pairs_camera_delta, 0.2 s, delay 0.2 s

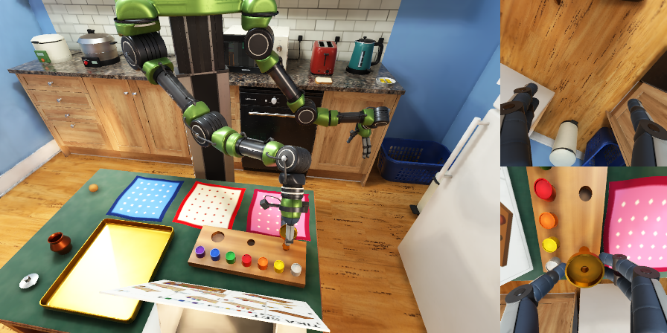R 113 199 737, 1 77 63, 8 -63 77, 45, tips 0 -31 145, 12 30 146, -12 32 146. L 583 -101 1330, 0 77 63, -32 -60 73, 126, tips 0 75 145, 12 -74 147, -12 -74 147. Base. Camera 1534, 0 -78 -63

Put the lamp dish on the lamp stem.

R: position x=+2 y=+2 z=+2 rotation rx=+0.0 ry=+0.1 rz=-0.1 grip=-16 thumb thumb_x=+0 thumb_y=+14 thumb_z=-3 index index_x=+0 index_y=-13 index_z=-3 middle middle_x=+0 middle_y=-12 middle_z=-3 | base forward=+0 left=+0 turn_left=+0.0
